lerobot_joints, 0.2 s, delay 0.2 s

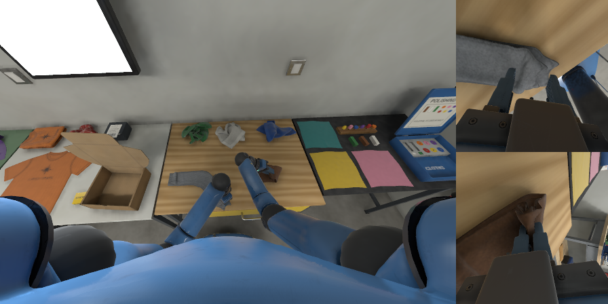R joints -19 16 66 -50 -101 20, 501 -249 842, -1 -80 -60, -5 -60 80, 10. L joints -36 -5 108 0 -103 -16, 343 28 841, 0 0 -100, -78 -63 0, 50. Torso joints 728. Base. Head 0 56. Camera 101 0 1642, 56 0 -83, 0 -100 0
{"right_j1.pos": -18.8, "right_j2.pos": 16.3, "right_j3.pos": 66.3, "right_j4.pos": -50.0, "right_j5.pos": -101.0, "right_j6.pos": 20.4, "right_grip.pos": 11, "left_j1.pos": -35.5, "left_j2.pos": -4.8, "left_j3.pos": 108.1, "left_j4.pos": 0.1, "left_j5.pos": -103.5, "left_j6.pos": -15.7, "left_grip.pos": 53, "t1.pos": 727.9, "forward.pos": 0.0, "left.pos": 0.0, "turn_left.pos": 0.0, "pan.pos": 0.0, "tilt.pos": 56.0}

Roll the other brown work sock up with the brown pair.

{"right_j1.pos": -20.7, "right_j2.pos": 17.0, "right_j3.pos": 61.4, "right_j4.pos": -53.3, "right_j5.pos": -99.5, "right_j6.pos": 22.3, "right_grip.pos": 6, "left_j1.pos": -35.5, "left_j2.pos": -4.8, "left_j3.pos": 108.0, "left_j4.pos": 0.1, "left_j5.pos": -103.5, "left_j6.pos": -15.7, "left_grip.pos": 53, "t1.pos": 727.9, "forward.pos": 0.0, "left.pos": 0.1, "turn_left.pos": 0.0, "pan.pos": 0.1, "tilt.pos": 56.0}
